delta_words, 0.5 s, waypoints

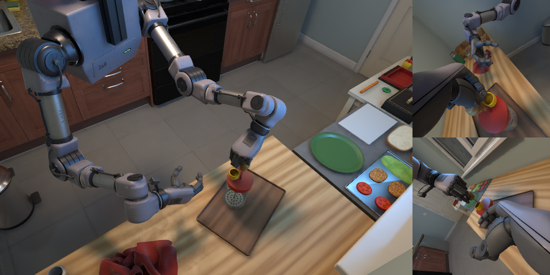R -6 776 539, 19 20 96, 93 27 -24, 55, tips 15 12 124, 24 82 125, 5 82 126, -11 40 66, -27 38 59. L 163 751 582, 0 100 0, 71 0 71, 0, tips 14 -48 123, 21 -55 125, 5 -55 123, -11 -40 59, -27 -37 54. Base. Camera 998, 5 74 67, 100 -7 0

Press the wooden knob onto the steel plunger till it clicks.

R left 1 close 1t500500500i500500500m500500500r500500500l500500499 L right 8 up 36 near 4 tipaway 0t505473485i499518492m500510495r500499497l500499497 B500500500
